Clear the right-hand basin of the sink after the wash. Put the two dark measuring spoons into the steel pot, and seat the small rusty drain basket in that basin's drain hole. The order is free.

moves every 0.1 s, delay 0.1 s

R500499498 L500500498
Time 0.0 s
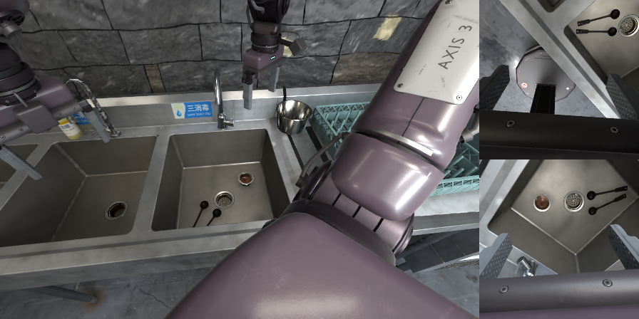C548 R515572372500600500437500422110e564495314 L421566311500600500563500578110e435498234

R501499499
R503499500501500501500
R506500502501499502500
R510500505501499503500 L501499497
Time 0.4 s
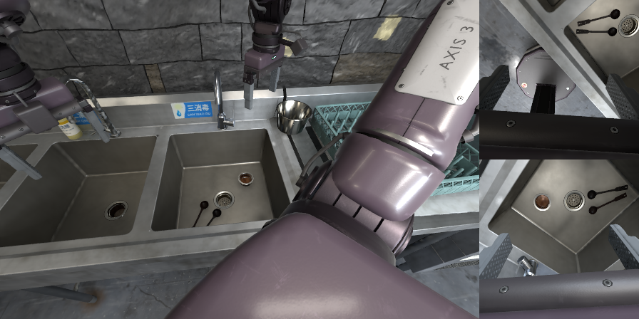C548 R517572373498600500438499422110e566496314 L421566311500600500563500578110e435498234

R514501508501499504500
R517503510501498505500
R520506511501497506500e516514503
R522509512502497506500e519518504
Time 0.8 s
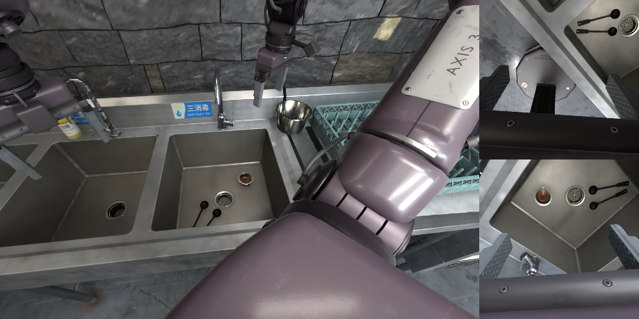C548 R524574378491600501440495420110e572500313 L421566311500600500563500578110e435498234

R524512513502496506500e519520504 L501500498
R525516513502495507500e519523504
R524522512502494507500e519526504
R522527511502492507500e518529506
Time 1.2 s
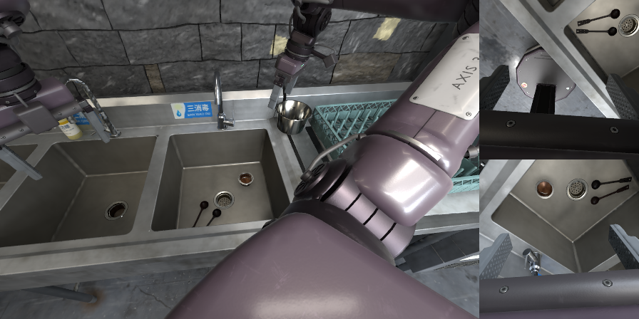C548 R534581385480598503447492416110e581510314 L421566311500600500563500578110e434498234

R519532510502491507500e516532508
R514536509503490506500e513534509
R508540507503488506500e510535510
R502542506503486505500e506536513
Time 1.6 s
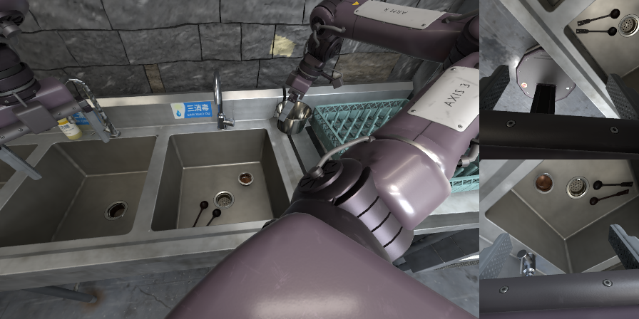C548 R541598390469595502463490408110e588525317 L421566311500600500563500578110e434498234

R496543505504484504500e501535515
R490543504504482503500e496535517
R485541504505481502500e493535518
R480538504506480501500e488530519
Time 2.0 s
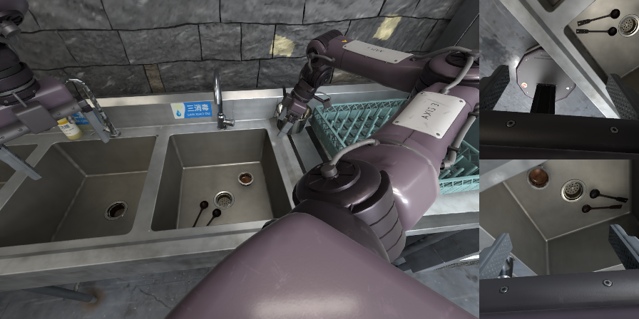C548 R537618392464593498490494401110e587540323 L420566311500600500563500578110e434498234

R477534504506479500500e483524521
R476530505507478499500e481520521
R474524507509477499500e479516520
R475519508509477497500
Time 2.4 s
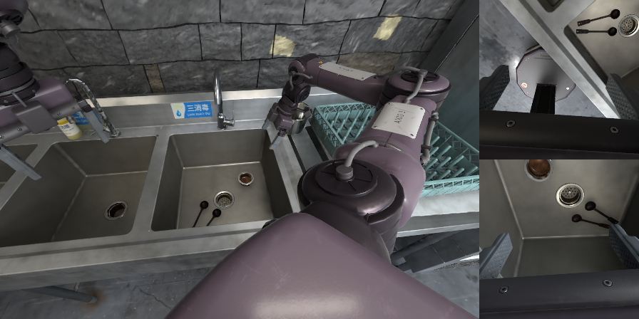C548 R526632395465594496524505403110e580549331 L421566311500600500563500578110e434498233

R477513510510478496500
R479509511510479495500e477506516
R481503513510480495500e476499515 Le500501504
R484498515510481495500e478497514
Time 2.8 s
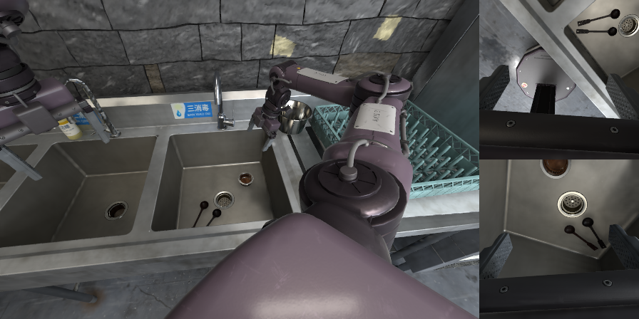C548 R517637400473596499554514417110e571552338 L421566311500600500563500578110e434499233

R486494518511481494500e477494513 Le504505505
R489493516509484494500e479493511
R492491514508487494500e482493509
R495491512507489495500e486493507
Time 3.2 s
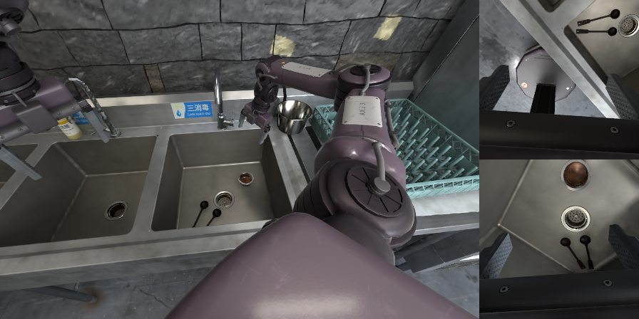C548 R511634409481598507575519436110e563548342 L421566311500600500563500578110e434499233

R496491510506491496500e486493505
R498492508505494497500
R498493506504496498500
R499496502502497498500
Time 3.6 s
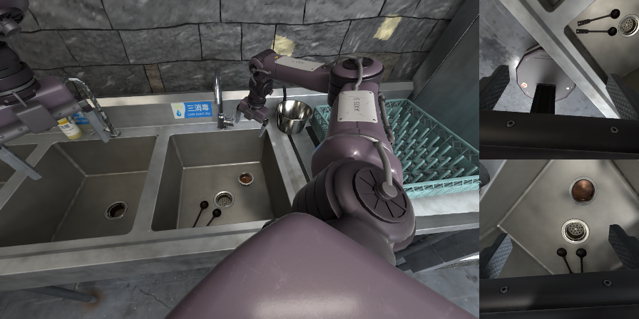C548 R510631413485598512582520446110e560546343 L421566311500600500563500578110e434498234

hold
hold
hold
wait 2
R501498497
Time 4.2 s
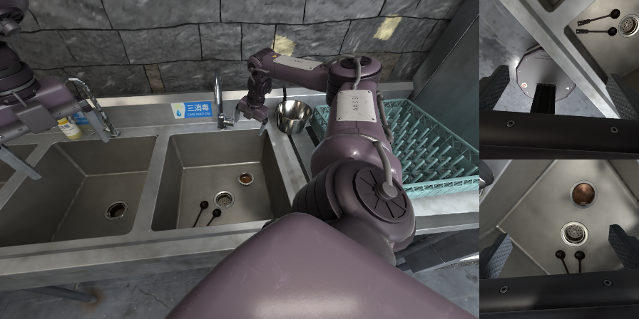C548 R510631413485598513583519447110e560546343 L421566311500600500563500578110e434498234

hold
R500498497
hold
hold
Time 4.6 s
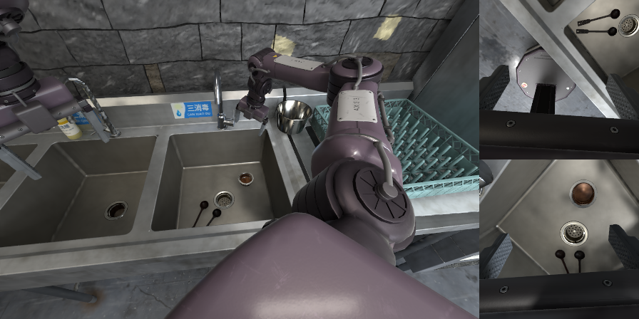C548 R510631413485598513583519447110e560546343 L421566311500600500563500578110e434498234

hold
R501502498 L500503498
R501508498e496509501 L500510498e503510503
R500516499e496517501 L500518497e503518503
R500522499e496521502 L501523497e500524503
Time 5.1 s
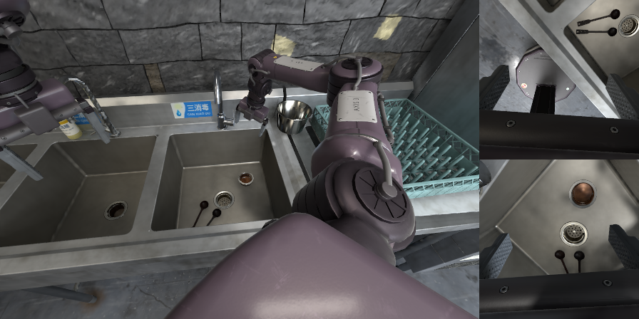C548 R510631413485598513583519447110e560548343 L421567311500600500563500578110e434500234

R500523499e496521502 L501523498e499524503
R500520498e496520501 L500521498e502523504
R500518498e497520501 L500519498e503522504
R500516498e497519501 L501517497e503521504
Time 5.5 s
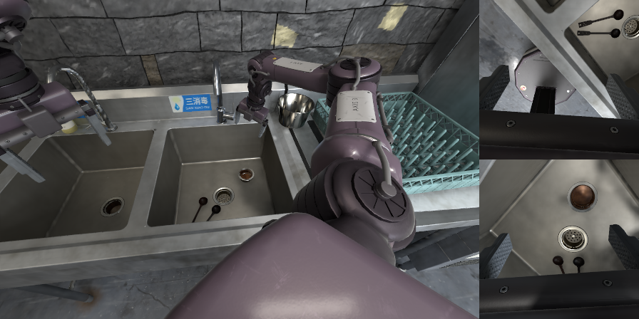C548 R510633413485598513583519447110e560547343 L421568311500600500563500578110e433499233

R501517498e496518501 L501518497e502521504
R500517498e496518501 L500518498e503521504
R500516498e497518501 L500516498e505521504
R500510499e497517501 L500511498e508518504
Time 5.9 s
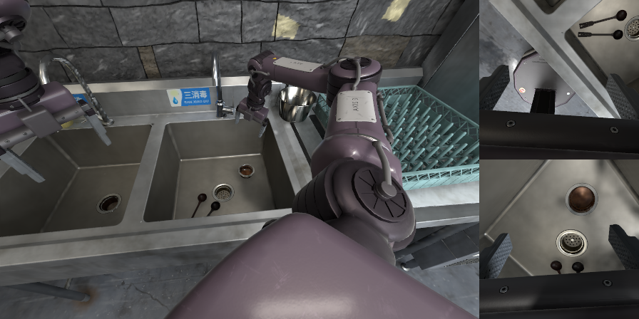C548 R510632413485598513583519447110e560548343 L421568311500600500563500578110e433500233

hold
hold
hold
hold
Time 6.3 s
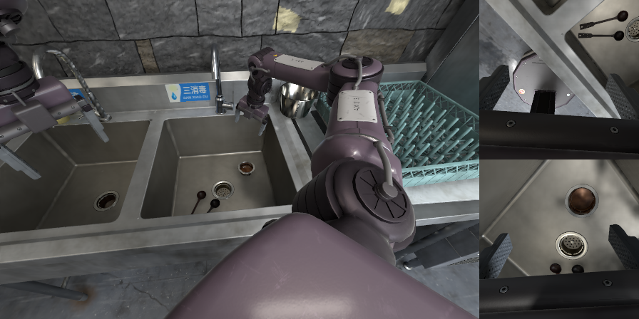C548 R510630413485598513583519447110e560546343 L421566311500600500563500578110e434498233

hold
R500510497500500499460
R500521496500499499460
R499531495499498498460
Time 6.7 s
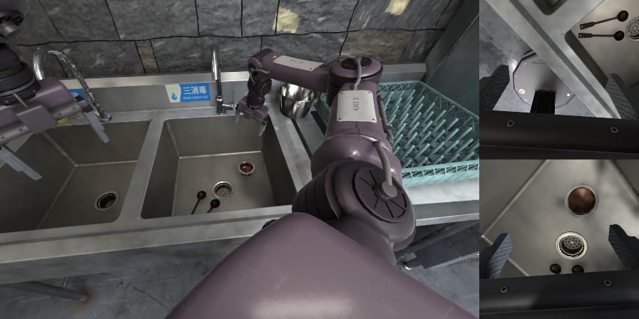C548 R510634413486598513583518447110e559547344 L421566311500600500563500578110e435498234

R499539494499498497500
R499543494499498497460
R499544494499498496460
R499544495499498496460
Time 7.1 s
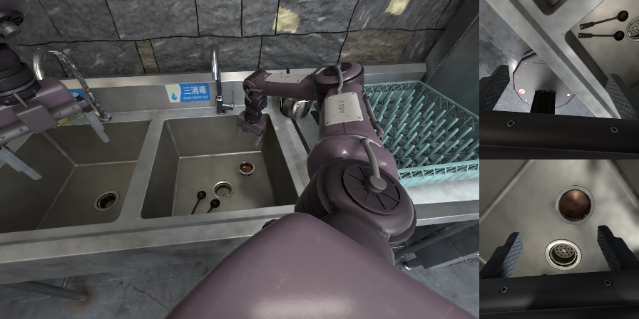C548 R509652411490599510585513450071e551552346 L421566311500600500563500578110e435498233

R499544494499497496460
R500542495499497496471e467520504
R500538495498498496500
R500529496499498497500
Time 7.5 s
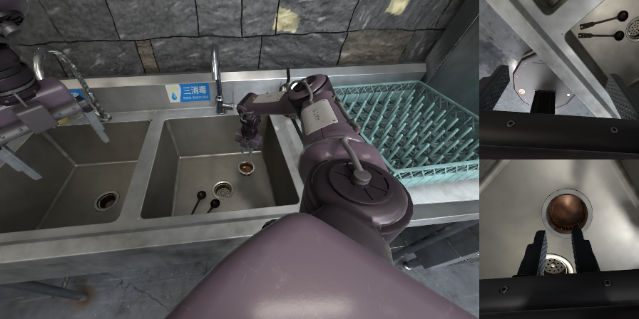C548 R509672409497600507588506453020e538561348 L421566311500600500563500578110e434498233

R500520496500498498500
R500509498500499499500
hold
hold
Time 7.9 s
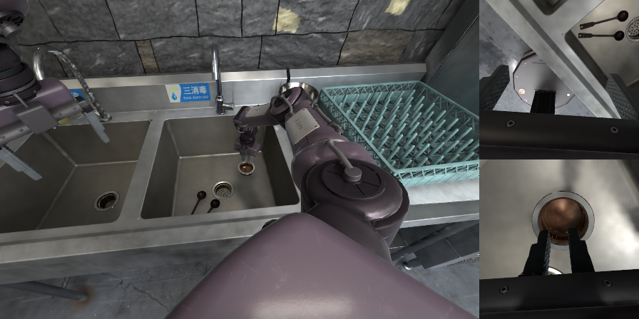C548 R509680408499600506589503455020e534565347 L421566311500600500563500578110e435498233

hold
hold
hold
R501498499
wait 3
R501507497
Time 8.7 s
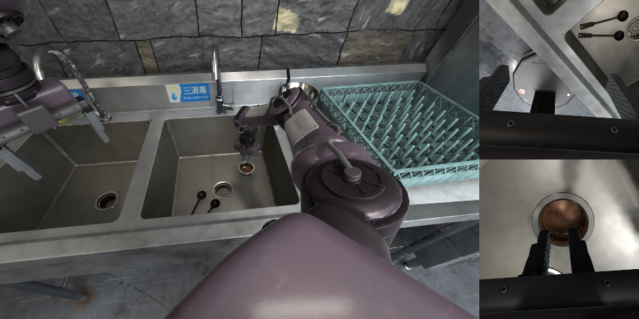C548 R509680409499600506589503455020e534565347 L421566311500600500563500578110e435498233

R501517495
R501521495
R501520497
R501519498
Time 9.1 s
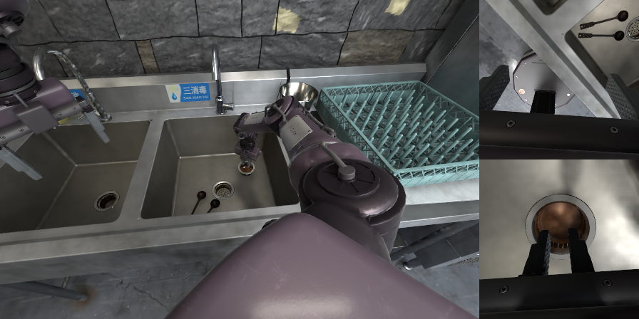C548 R509689408499600505589503455020e530572345 L421566311500600500563500578110e435498233

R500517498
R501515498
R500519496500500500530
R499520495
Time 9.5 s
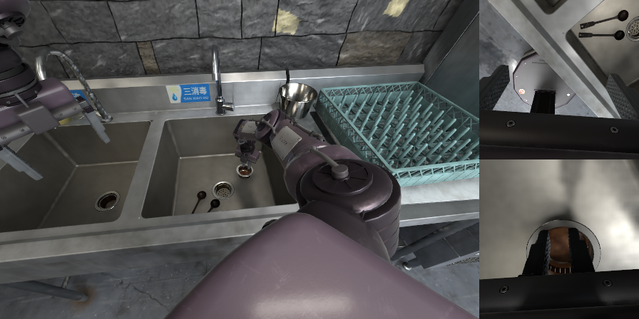C548 R510692412500600507589504454020e524580345 L421566312500600501563500578110e435499236

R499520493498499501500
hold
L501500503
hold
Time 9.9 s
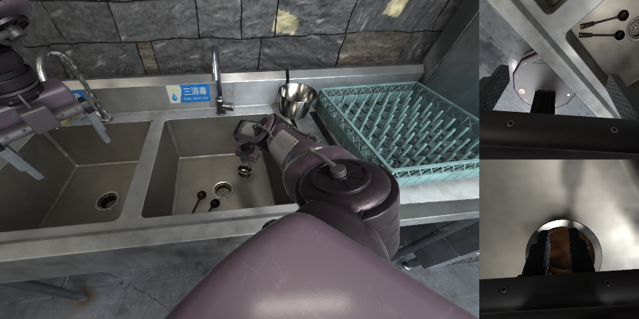C548 R510692413500600508589504454021e523580344 L421566312500600500563500578110e435499237

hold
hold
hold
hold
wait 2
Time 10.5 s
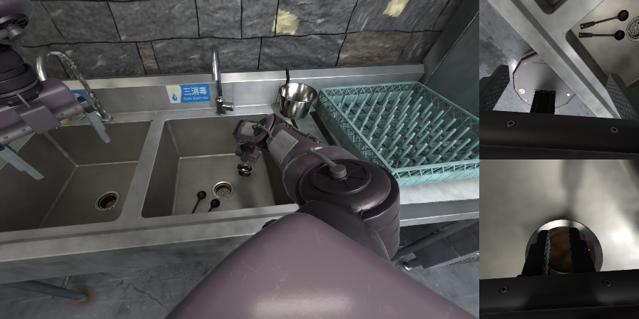C548 R510692413500600508589504454021e523580344 L421566312500600500563500578110e435499236

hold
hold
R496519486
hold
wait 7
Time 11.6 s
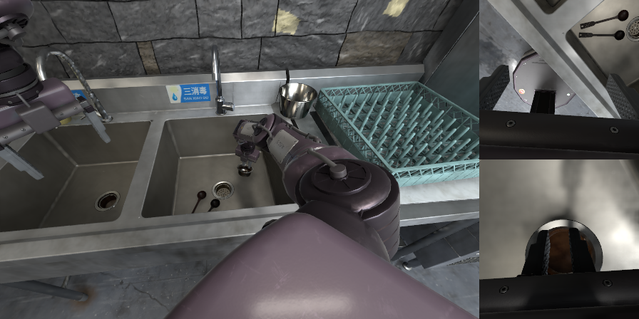C548 R510692413500600509589504454021e523580344 L421566312500600500563500578110e435499236

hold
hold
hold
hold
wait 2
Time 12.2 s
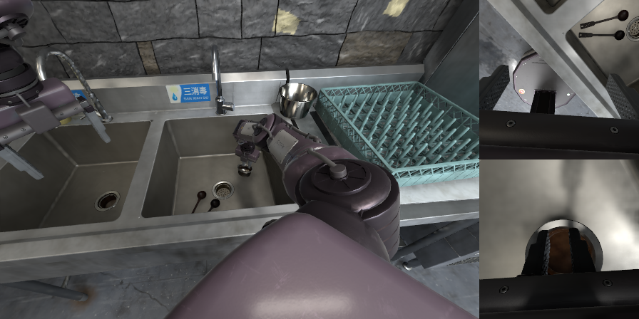C548 R510692413500600508589504454022e523580344 L421566312500600500563500578110e435499236

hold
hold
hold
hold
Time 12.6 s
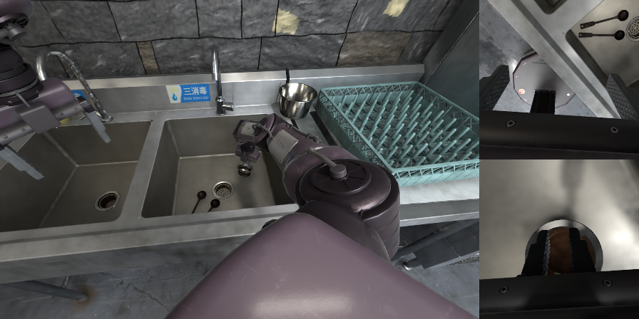C548 R510692413500600509589504454022e523580344 L421566312500600500563500578110e435499236

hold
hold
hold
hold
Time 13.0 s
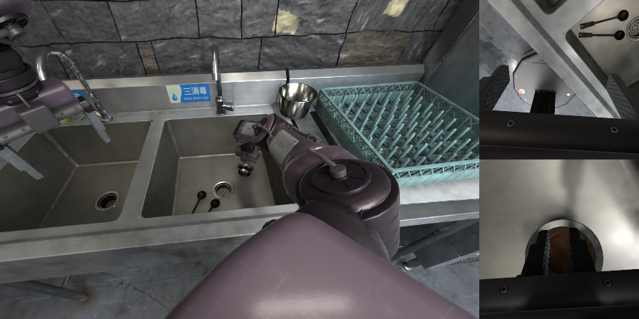C548 R510692413500600509589504454022e523580344 L421566312500600500563500578110e435499236

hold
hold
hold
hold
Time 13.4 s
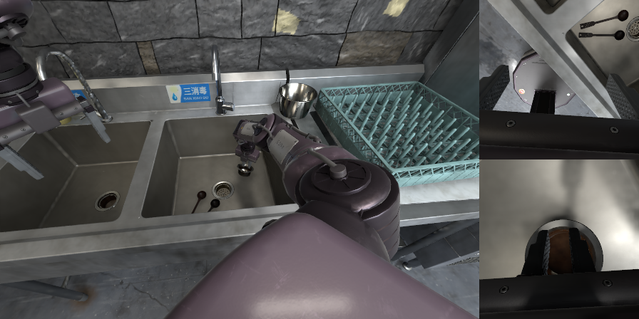C548 R510692413500600509589504454022e523580344 L421566312500600500563500578110e435499236

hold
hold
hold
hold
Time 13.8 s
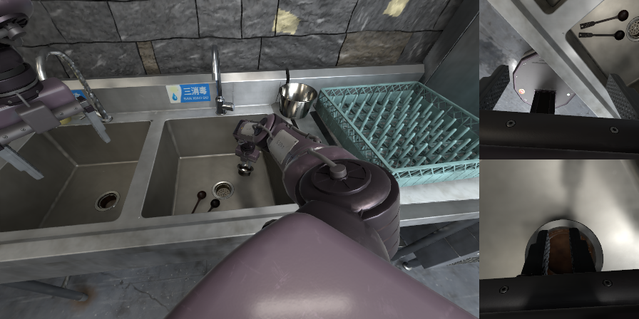C548 R510692413500600509589504454022e523580344 L421566312500600500563500578110e435499236

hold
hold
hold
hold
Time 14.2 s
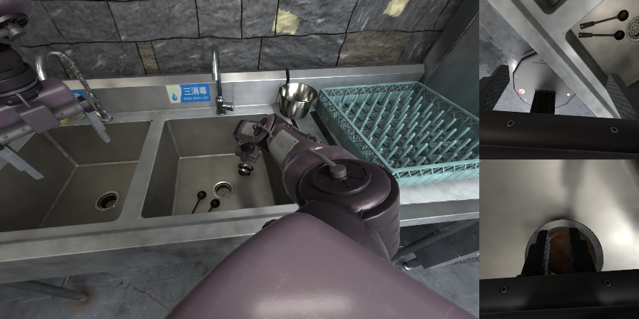C548 R510692413500600509589504454022e524580344 L421566312500600500563500578110e435499236

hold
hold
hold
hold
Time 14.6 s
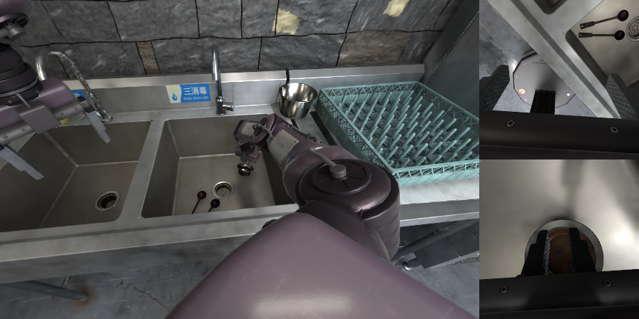C548 R510692413499600509589504454022e524580344 L421566312500600500563500578110e435499236

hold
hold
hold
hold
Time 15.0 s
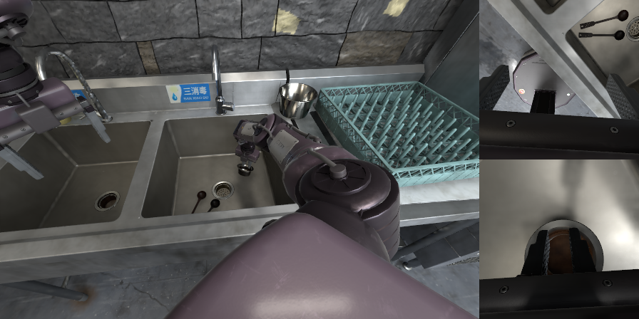C548 R510692413499600509589505454022e524580344 L421566312500600500563500578110e435499236

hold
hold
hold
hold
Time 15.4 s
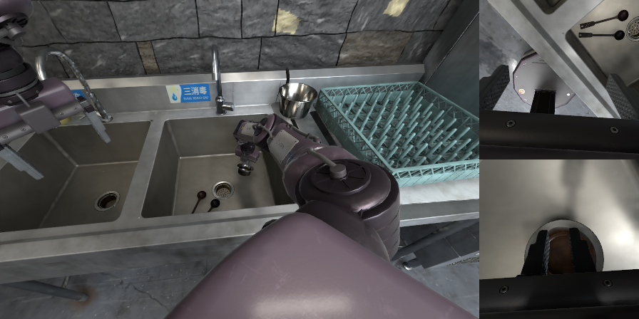C548 R510692413499600509589505454022e524580344 L421566312500600500563500578110e435499236

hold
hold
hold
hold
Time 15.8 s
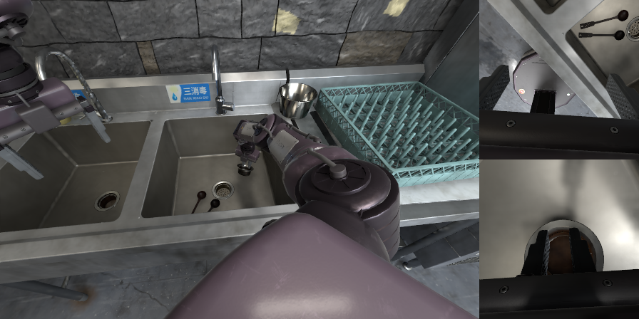C548 R510692413499600509589505454022e524580344 L421566312500600500563500578110e435499236

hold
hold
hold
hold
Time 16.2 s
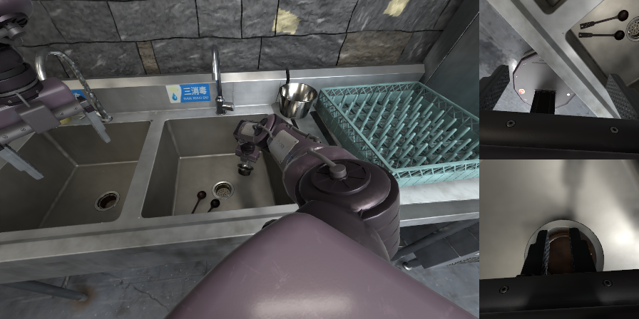C548 R510692413499600509589505454022e524580344 L421566311500600500563500578110e435499236

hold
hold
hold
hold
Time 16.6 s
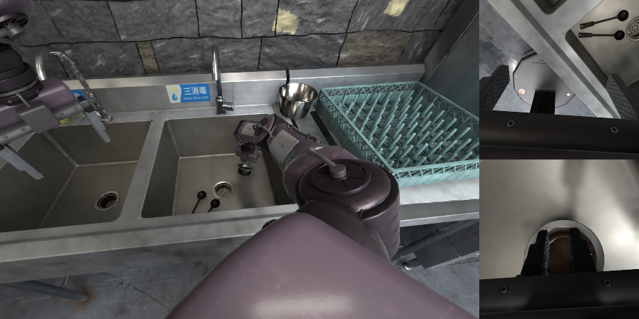C548 R510693413499600509589505454023e524581343 L421566311500600500563500578110e435499236

hold
hold
hold
R502498498
